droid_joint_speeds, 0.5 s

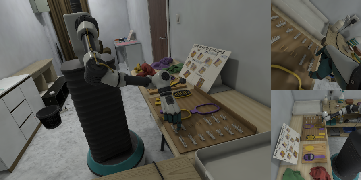R joints -19 55 89 18 -79 110, 259 -641 52, 0 0 -100, -19 -98 0, 43, tips 15 7 124, 15 86 125, 7 44 74, -10 41 66, -21 39 60. Torso joints 413. Base. Camera -71 -1140 525, 28 86 -42, 92 -36 -14

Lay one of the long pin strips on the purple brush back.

[0.09, -0.13, -0.13, -0.12, 0.05, -0.08, 0.55, 0.000, 0.000, 0.000, 0.000, 0.000, 0.000, 0.000, 0.000, 0.000, 0.000, 0.000, 0.000, 0.000, 0.000, 0.000, 0.000, 0.000, 0.000, 0.000]
